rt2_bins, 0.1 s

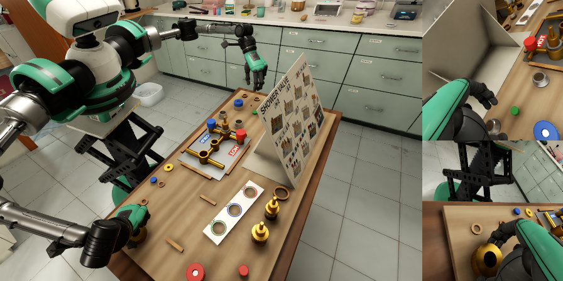R 408 -412 37, 0 -1 -100, -49 87 -1, 53, tips 15 12 124, 24 79 126, 6 80 125, -10 40 66, -22 39 59. L 596 271 144, 0 0 -100, -70 71 0, 47, tips 15 -15 124, 23 -77 125, 6 -78 125, -10 -40 66, -21 -39 59. Base. Camera 738 -545 604, -30 66 -69, 94 34 -8

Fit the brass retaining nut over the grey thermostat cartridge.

0 128 128 128 128 128 128 162 128 135 127 128 125 128 128 125 127 128 128 127 128 128 127 128 128 128 128 128 128 130 128 128 128 128 128 128 128 128 128 128 128 128 128 128 128 128 128 128
